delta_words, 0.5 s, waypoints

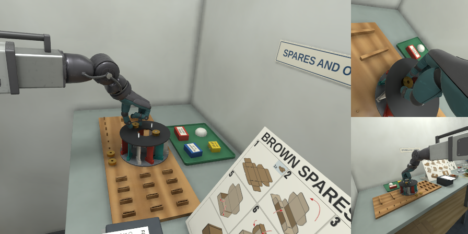R -103 374 698, -1 100 0, 77 1 64, 3, tips 15 32 122, 15 67 123, 7 33 80, -9 30 72, -17 31 63. Base. Camera 1335, 4 43 90, 100 -9 0

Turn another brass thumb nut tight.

R right 2 up 1 away 1 tipnear 1 cw 63 tipright 1 close 3t503514495i501488498m500498492r500499493l501500495 B500500500
